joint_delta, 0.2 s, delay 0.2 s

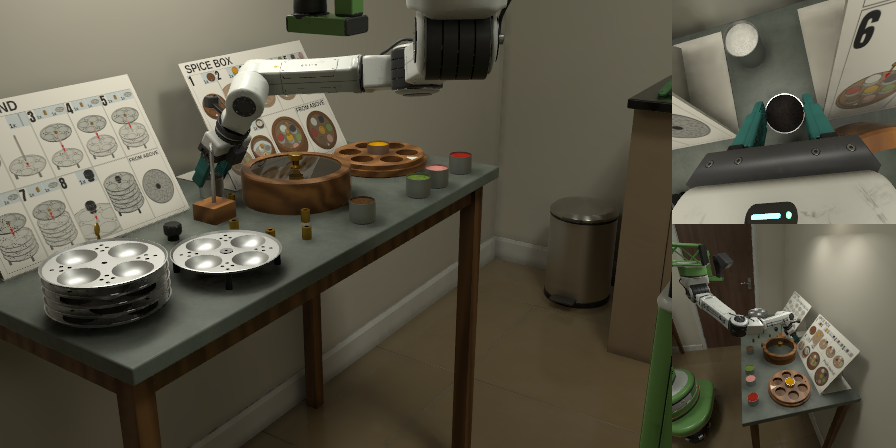R joints 57 74 -91 86 -127 59 38, 956 -108 47, 57 -4 -82, -6 -100 0, 51. Torso joints 424. Base. Camera -216 1054 546, 55 -76 -35, -81 -58 -2

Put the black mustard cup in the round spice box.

R518566540538545567539489
